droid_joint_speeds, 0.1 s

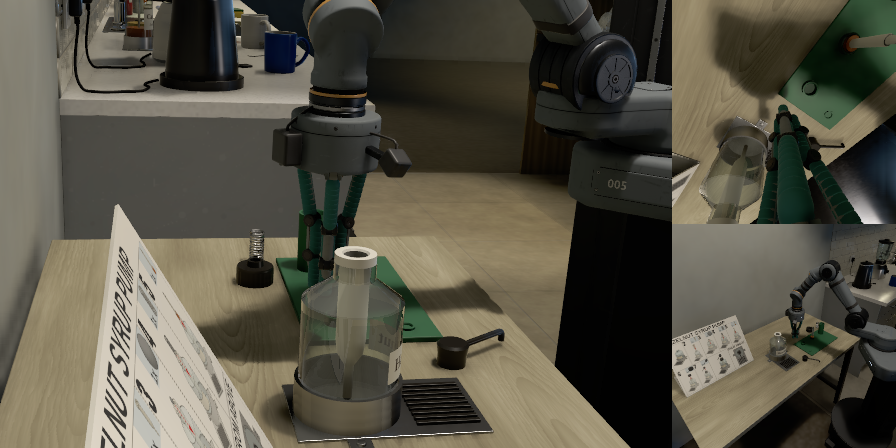R joints 31 1 32 111 -12 42 17, 496 -268 87, 1 -1 -100, -86 -52 0, 13. Torso joints 705. Base. Camera 1375 236 467, -83 -47 -29, -50 86 5

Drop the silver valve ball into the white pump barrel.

[-0.15, -0.09, -0.27, -0.47, -0.25, 0.88, -0.04, 0.93, 0.000, 0.000, 0.000, 0.00]
